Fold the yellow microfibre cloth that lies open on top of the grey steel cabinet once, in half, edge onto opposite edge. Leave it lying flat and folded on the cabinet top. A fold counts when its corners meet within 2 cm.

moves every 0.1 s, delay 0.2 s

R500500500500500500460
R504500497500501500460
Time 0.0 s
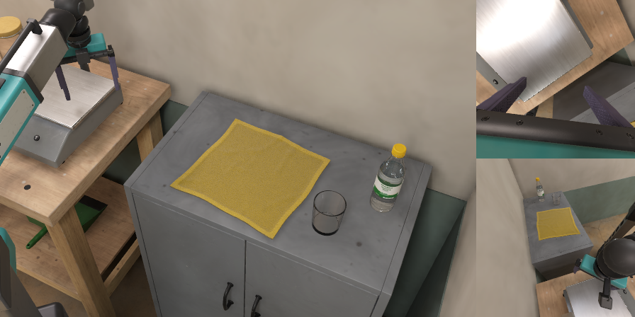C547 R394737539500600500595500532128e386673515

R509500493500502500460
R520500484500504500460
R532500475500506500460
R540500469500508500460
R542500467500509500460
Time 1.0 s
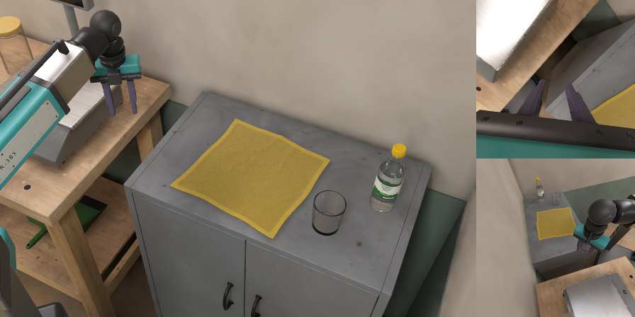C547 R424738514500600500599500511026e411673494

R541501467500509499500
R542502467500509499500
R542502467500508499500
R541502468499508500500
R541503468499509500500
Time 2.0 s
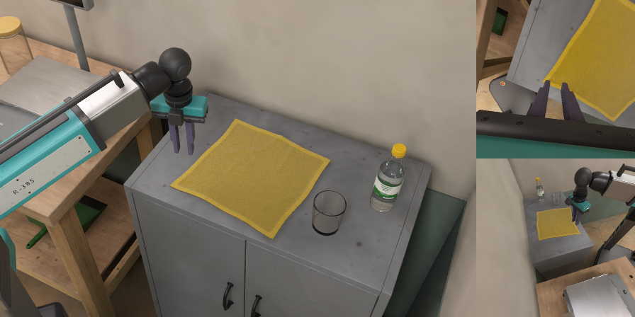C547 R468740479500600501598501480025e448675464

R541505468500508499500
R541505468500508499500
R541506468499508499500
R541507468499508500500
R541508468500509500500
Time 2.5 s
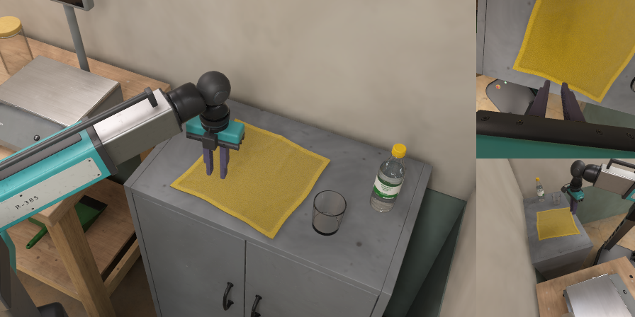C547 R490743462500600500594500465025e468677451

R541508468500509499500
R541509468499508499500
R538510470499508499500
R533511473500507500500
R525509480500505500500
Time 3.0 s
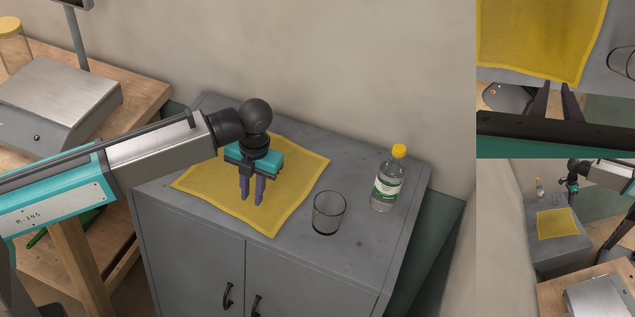C547 R511748445500600500587500451025e488681437

R517506487500503499500
R508503494499502499500
R502501498
R500500500
hold
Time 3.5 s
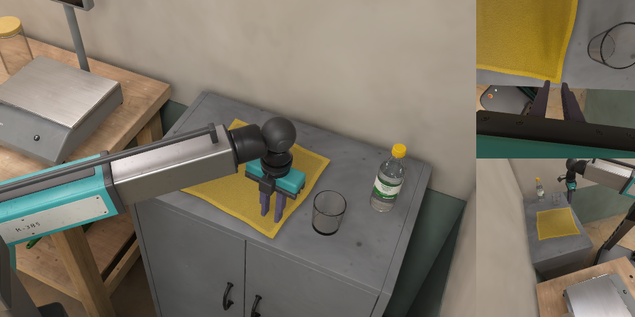C547 R519751438500600500584500446025e495684432

hold
R500504500500501500500
R499511501
R499521501501502500500
R499530501501504500500
R499531500
R499526500500502500500
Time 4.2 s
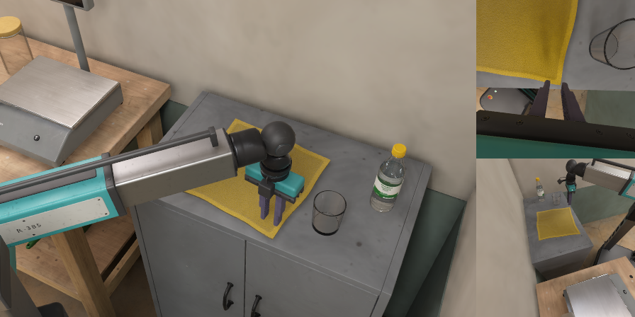C547 R519757438500600500583500444025e495691431

R499519500
R500512500
R500506500
hold
hold
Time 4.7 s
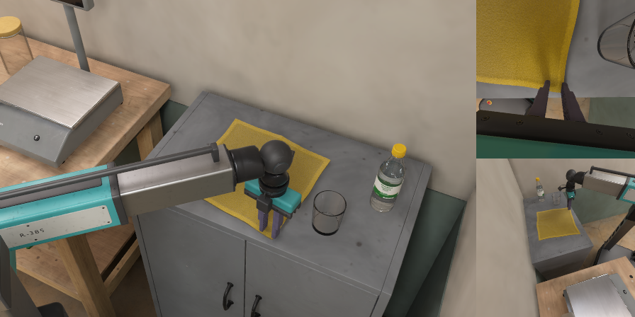C547 R518768438500600501581501441025e495698431

R500502500500500500493
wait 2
R500502500499500500504
R500502500499500500493
hold
R500503500
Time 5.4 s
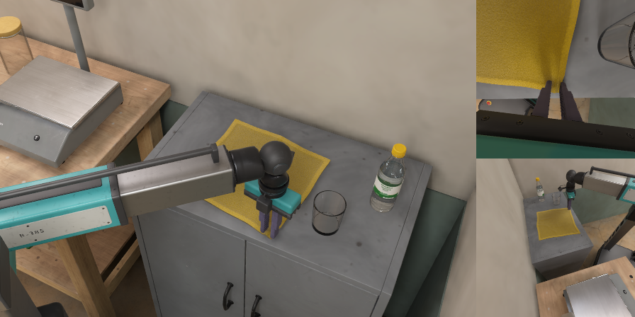C547 R518768438500600500581500441018e494699431

R500503500500500500504
R500502500500500500504
R500503500500500500504
hold
R500502500500500500504
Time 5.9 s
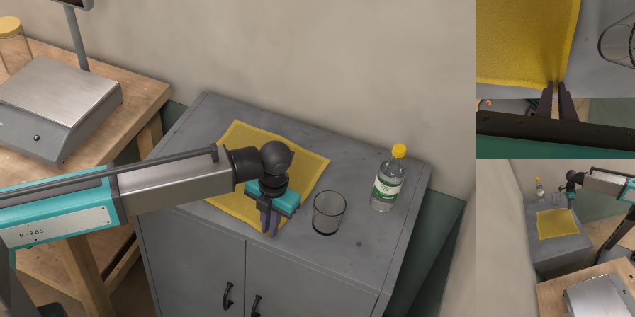C547 R518768438500600500581500441013e494699431

R500503500500500500497
hold
hold
hold
hold
hold
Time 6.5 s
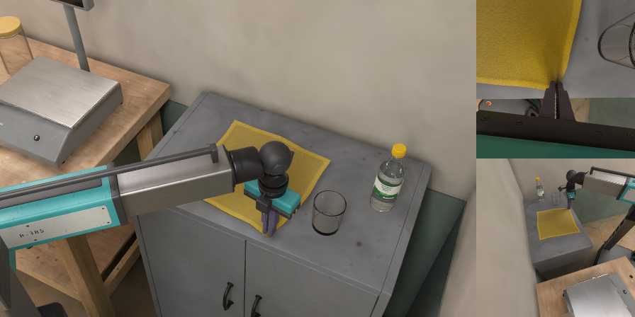C547 R518768438500600501581500441004e494699431

R497496502
R492490504499500500504
R484478508
R477467512500499500500
R472462515
R470464515500498501500
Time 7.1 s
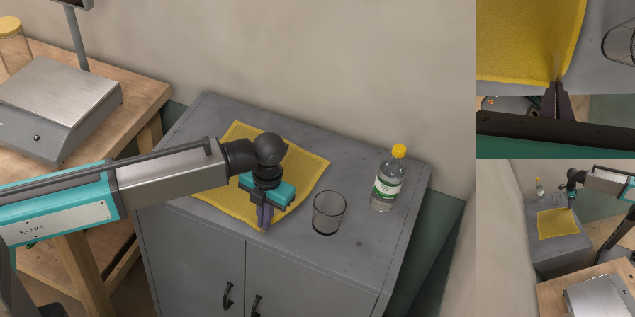C547 R512759442501600500581500442004e488691434

R468468517
R466471518500498501500
R463476519
R461482520500499500500
R460492523500498500500
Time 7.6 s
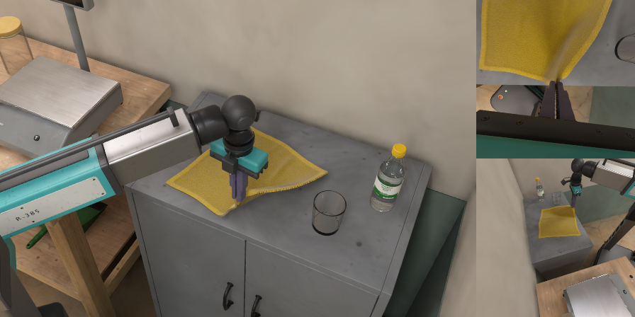C547 R495743451500600500583500444004e472677441

R459502524
R460511524500498501500
R463516523
R473514517
R484510511
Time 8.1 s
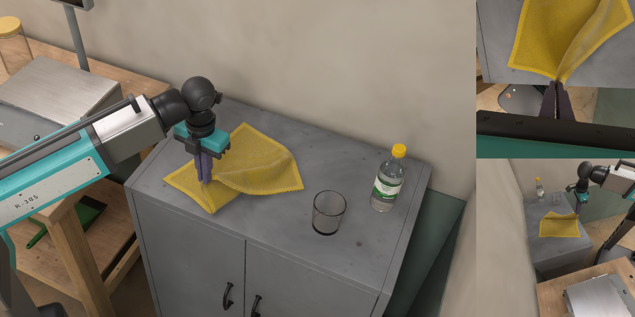C547 R476744462500600499584499446004e456678449

R493504505
R498501502500499500500
hold
R500500500
hold
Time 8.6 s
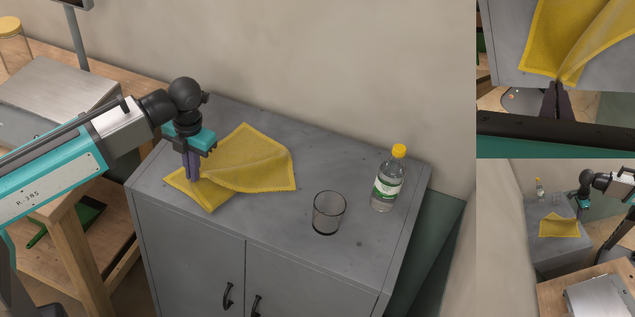C547 R470747466500600499585500447004e449681453

hold
R494500503500501500500
R488501507500503500500
R481503512500505500500
R477506515500506500500
R476510516500507501500
R478515515501507501500
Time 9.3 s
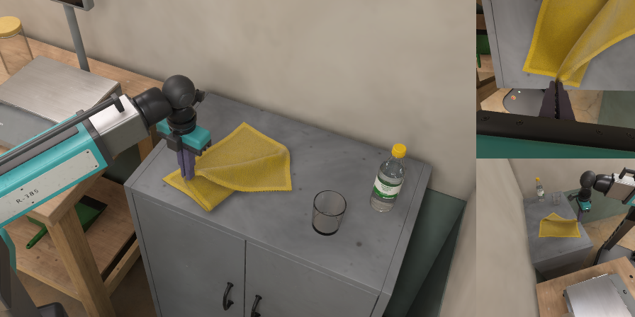C547 R464748469500600499582499443004e442683457

R483521513501507500500
R488525511501507500500
R492525508500507500500
R495523505500506500500
R497517503500504500500
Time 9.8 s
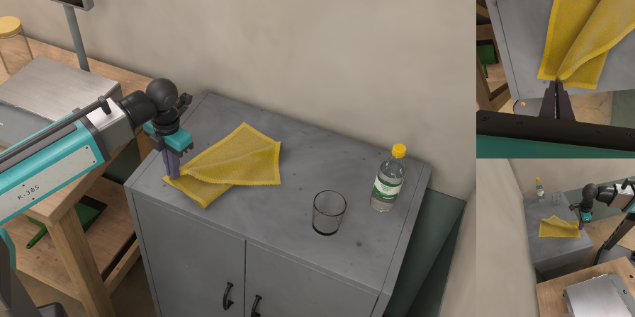C547 R455758476500600500574500433004e435692461

R498510501
R499504501500501500500
R500501500
hold
hold
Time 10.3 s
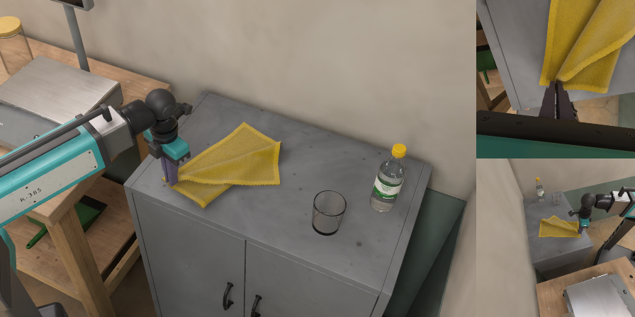C547 R454765478500600500570500429004e434696462

R500500500500500500521
hold
hold
hold
hold
hold
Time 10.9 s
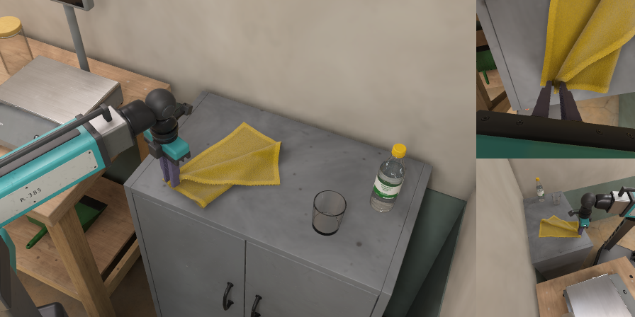C547 R454765477500600500570500429025e434696462

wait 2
R500499500
R501493501
R504485501
R515475501500501500500
R528469502500504500500
R537473503500509500500
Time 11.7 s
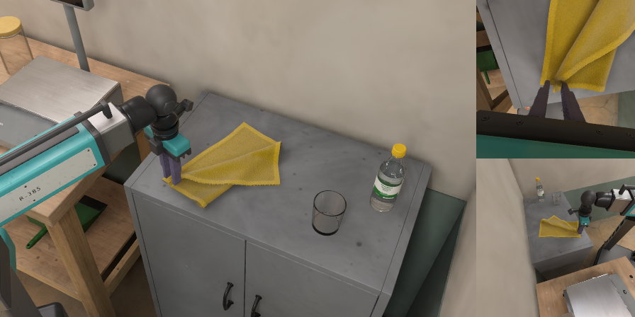C547 R456759478500600500570500429025e437691462

R541480503500514500500
R544487503500517500500
R546491503500518500500
R546495503500518500500
R546497504500517500500
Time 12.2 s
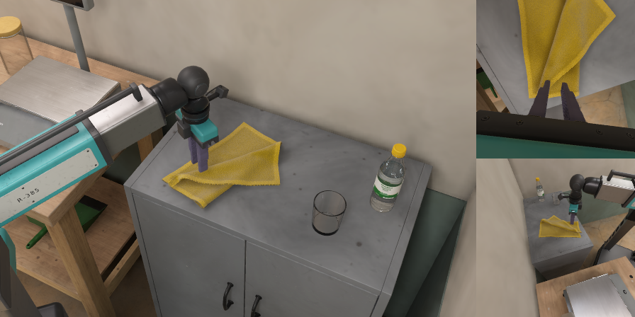C547 R478749479499600500550500414025e458682465

R546499504500517499500
R547501503500517499500
R546503503501517499500
R546504503501517499500
R546506503500518499500
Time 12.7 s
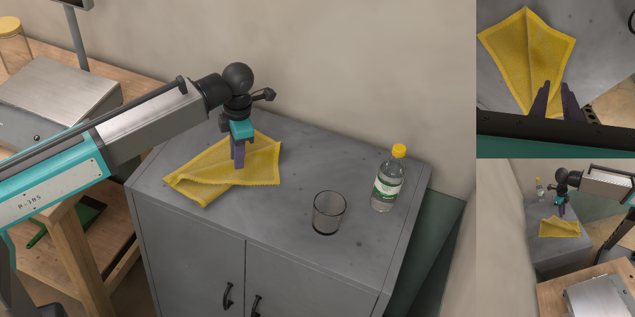C547 R503749480499600500521500402025e482682468

R545507503500517500500
R541507503500515500500
R535506502500514499500
R524505502500510499500
R515503502500506499500
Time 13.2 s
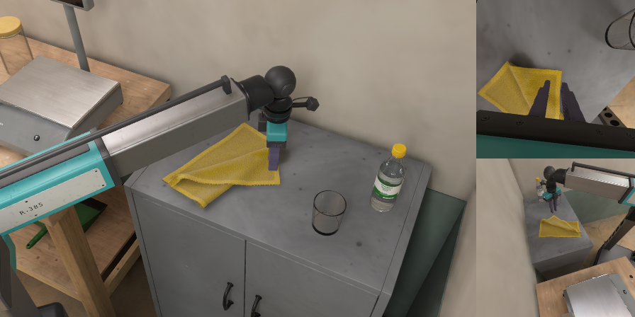C547 R525752482499600500491500400025e503684470

R507502501
hold
hold
hold
R497505500500497500500
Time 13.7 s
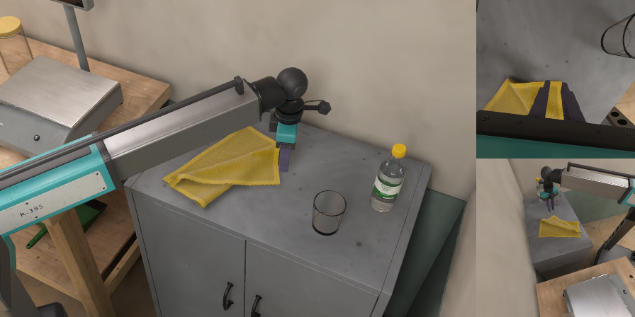C547 R529753482500600500485500401025e507685471

R493513501500494500500
R490522501500490500500
R489527501500488501500
R492526500500492500500
R495522500500496500500
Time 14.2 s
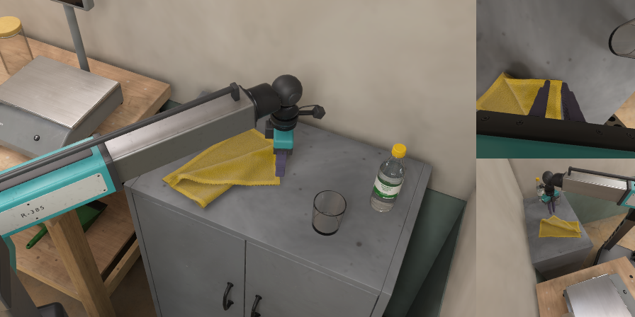C547 R526761482500600500498500400025e504692470

R498514500
R500509501
hold
hold
hold
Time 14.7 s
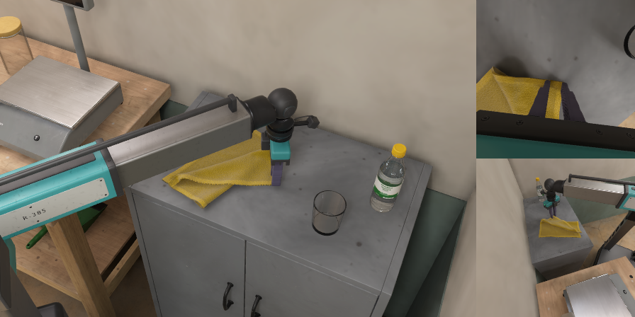C547 R525768482500600500502500400025e503698470

R500502500500500500493
hold
hold
R500502500499500500504
R500503500499500500493
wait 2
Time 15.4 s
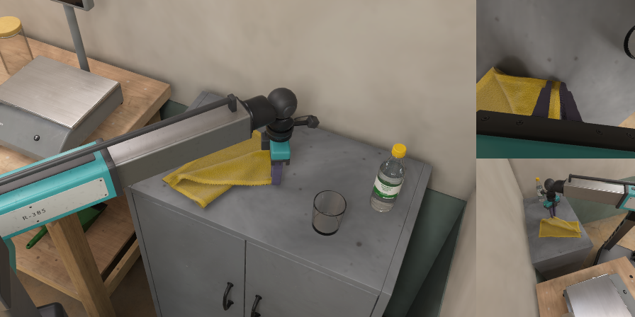C547 R525768482500600500502500400019e502699471

R500502500500501500504
hold
R500503500
hold
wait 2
R500503500500500501504
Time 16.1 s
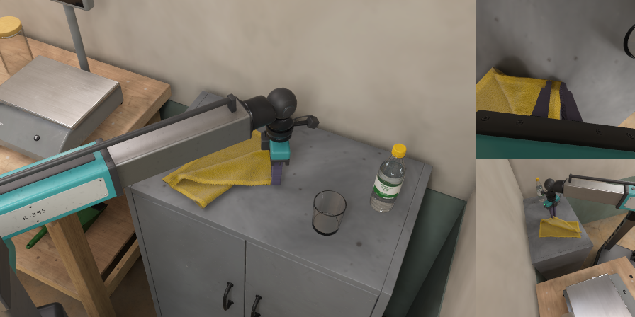C547 R525768482500600500502500400018e502698471

hold
hold
hold
R500503500499500500504
hold
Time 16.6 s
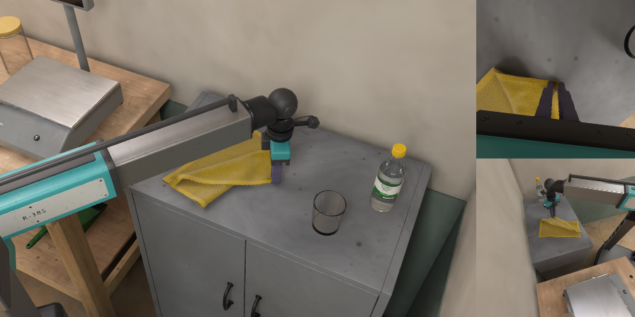C547 R525768482500600501502501400008e503698470

R500503500500500500504
R500503500500500500500
hold
hold
hold
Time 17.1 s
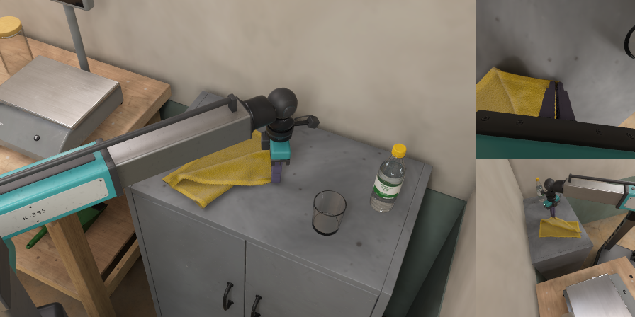C547 R525768482500600500502500400004e503698471

R499495502
R498488503
R495476507500495500500
R492465511500490500500
R490459514500486500500
R489460516500484500500
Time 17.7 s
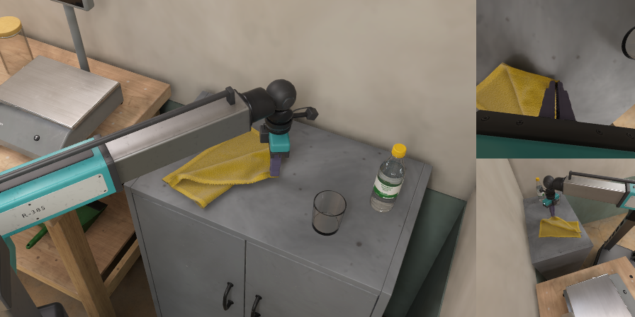C547 R523761484500600500507500400004e502694472

R487463519500483500500
R485467523499483500500
R485476529499483500500
R485485535500483500500
R487498539500483500500
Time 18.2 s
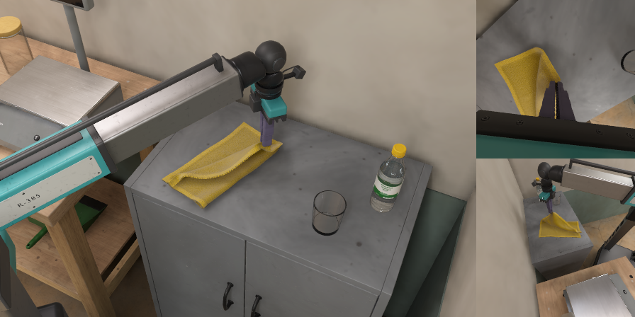C547 R516741495500600500535500406004e496676480

R490508541500483500500
R492515540500483500500
R494518537501484500500
R495514528501488500500
R497509517500492500500
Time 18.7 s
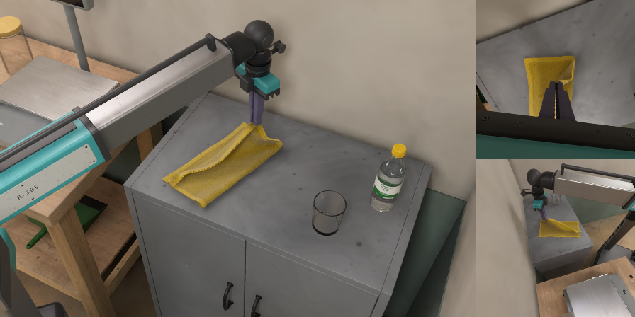C547 R511743515500600499562499422004e491676499

R499504508500496500500
hold
R500500500
hold
hold
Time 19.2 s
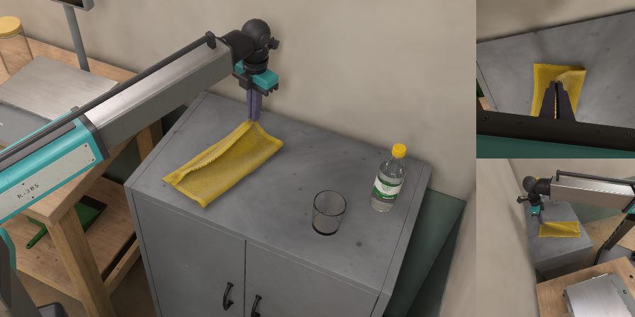C547 R510747522500600500570499429004e490680506

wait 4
R498504504
R496509508
R495515513500499500500
R494519516
R495522516
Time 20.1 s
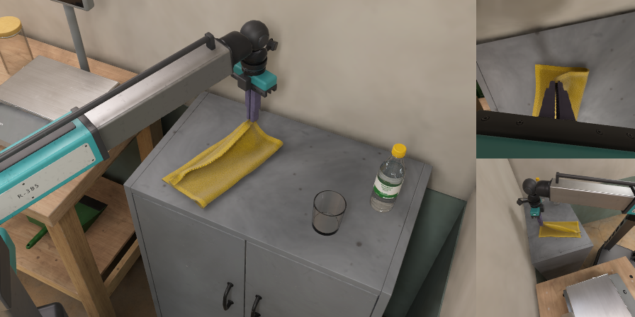C547 R509749524500600499570499429004e490681508

R496524514501500500500
R498523510
R499520508
R500515505
R500509503
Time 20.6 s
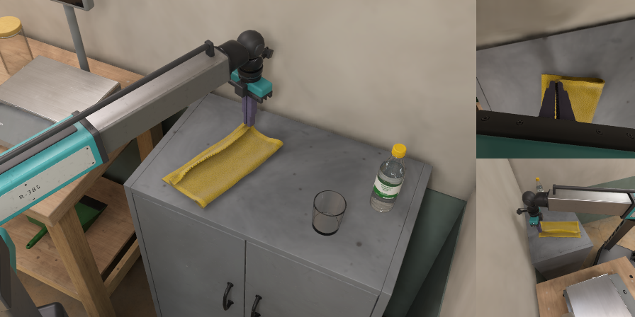C547 R507762531500600500570500429004e488693515

R500504501
hold
hold
hold
R500500501500499501521
hold
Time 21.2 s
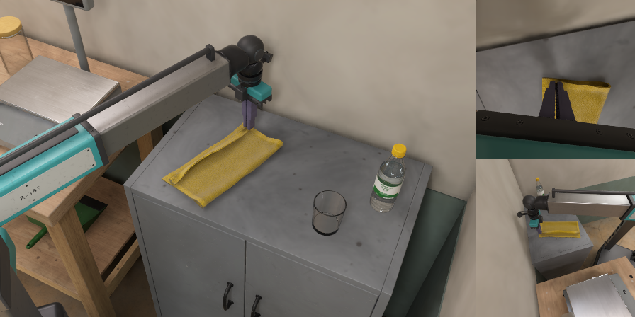C547 R507765532500600500570500429004e488696515

R500500500500500500500
hold
hold
hold
hold
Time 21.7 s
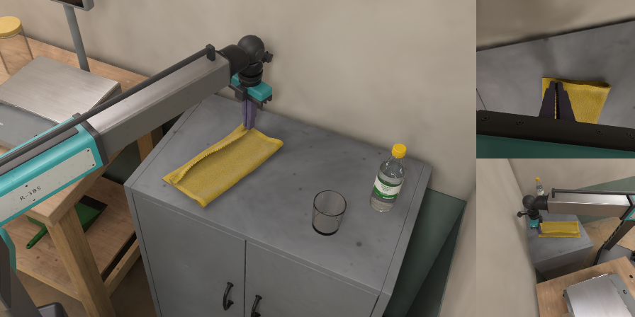C547 R507765532500600500571500429004e488696515

hold
hold
hold
R500500501
R497500504
R493500507
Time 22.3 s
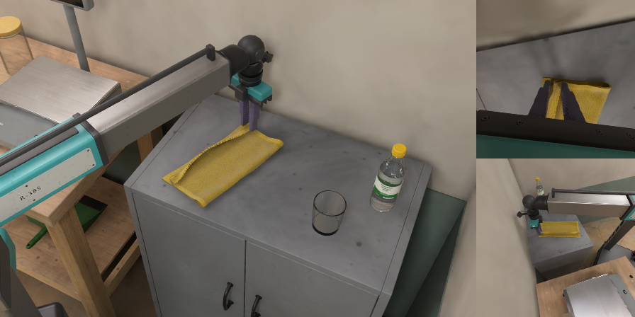C547 R507765532500600500571500429025e488696515

R490500510
R489500511500499500500
R489503510
R490505509
R493505507
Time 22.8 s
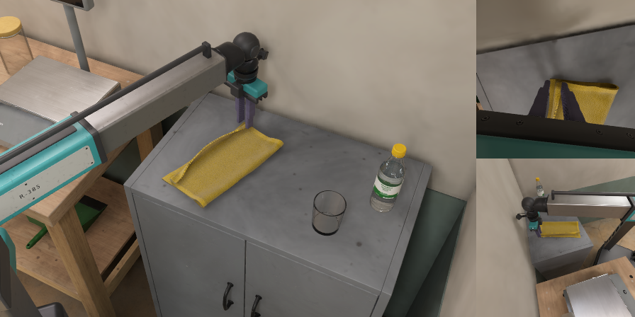C547 R503765536500600500571500430025e484696519

R495503505
R497496502
R497486498
R492474487
R486466474
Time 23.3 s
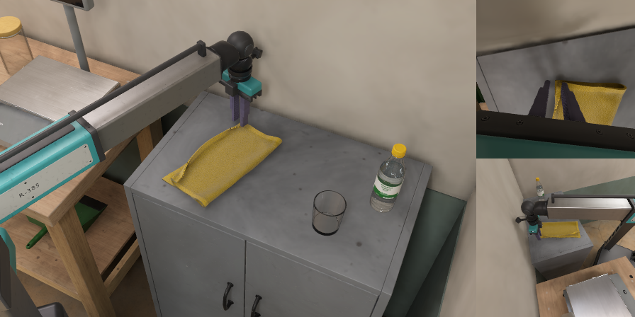C547 R500765539500600500571500430025e482695521

R481468464500500501500
R478477459
R476485455500500501500
R475489453501500501500
R475492453
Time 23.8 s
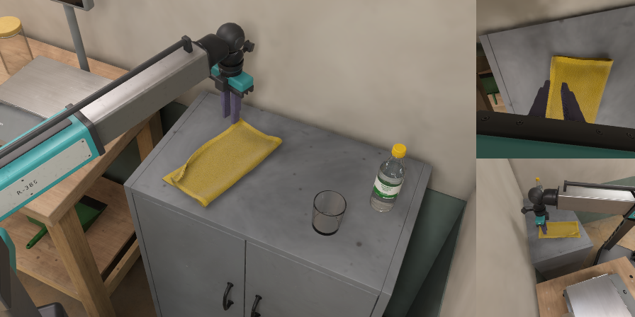C547 R491751523499600501571501430025e472683503

R475496454500500501500
R475499454
R475501453500500501500
R475503453
R475505454500500501500
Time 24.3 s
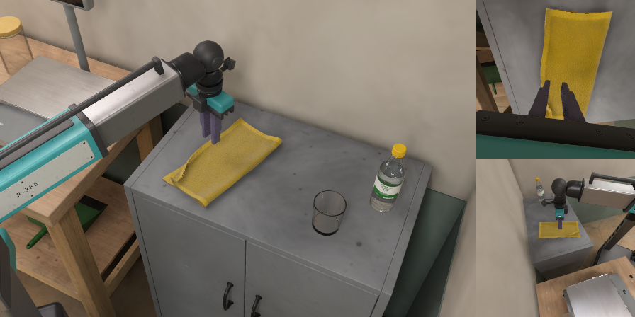C547 R477748498498600502571503430025e458682478

R477508459500500501500
R482511466500500501500
R489512478
R494511489
hold
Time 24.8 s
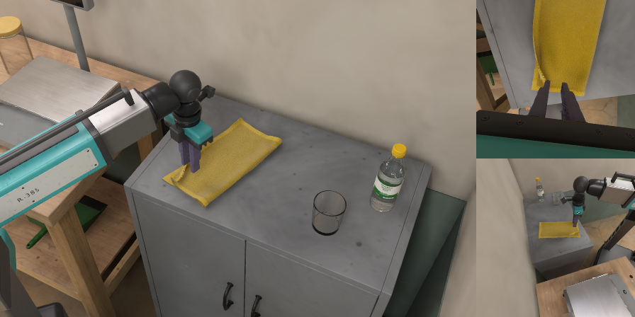C547 R466752478497600503571504430025e448685461

R500502499
hold
R500500500
R499501500
R499505499
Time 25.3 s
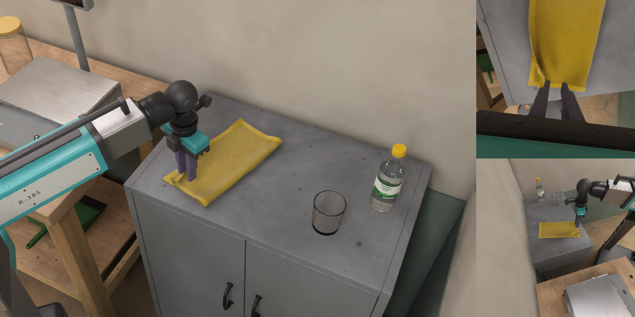C547 R465754475497600503571504430025e447687459

R498511497500499500500
R498518495
R497522495500499500500
R498521497500499500500
R499517499
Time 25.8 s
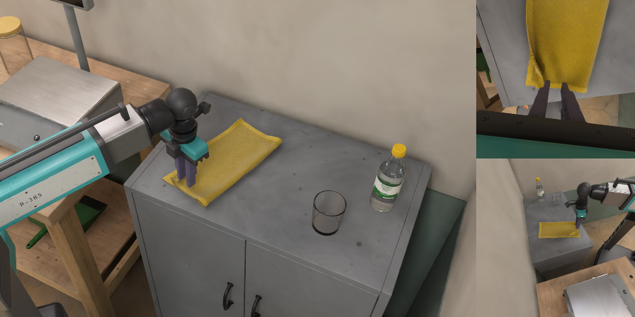C547 R464760473497600503572504430025e446691458

R500512500
R500507500
R500503500
hold
hold
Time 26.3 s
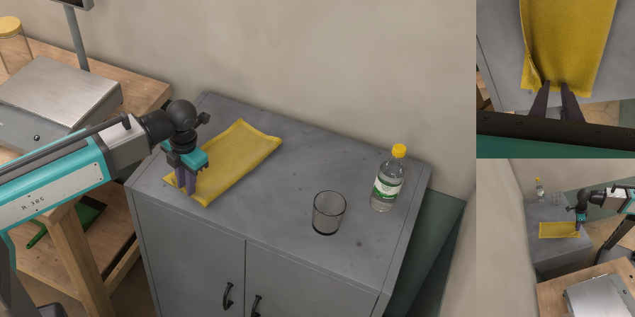C547 R464767473497600503572504431025e445698457

R496501504500500500540
R491501508500500500540
R488501511500500501540
R489501510500500501540
R494501506500500500530
hold
